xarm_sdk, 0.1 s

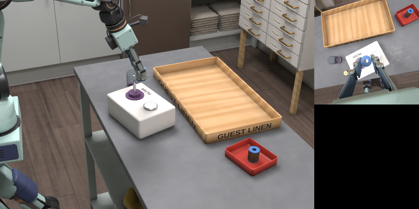R 504 36 205, 39 6 -92, 15 -99 0, 33. Base. Camera 191 -1383 974, 21 82 -53, 97 -25 0
arm.set_servo_cartesian([504.0, 35.8, 205.0, -180.0, -23.2, 8.5])
arm.set_gripper_position(203)
base.move(0.0, 0.0, 0.0)

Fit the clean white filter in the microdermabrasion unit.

arm.set_servo_cartesian([495.1, 69.1, 205.0, -180.0, -23.2, 10.0])
arm.set_gripper_position(183)
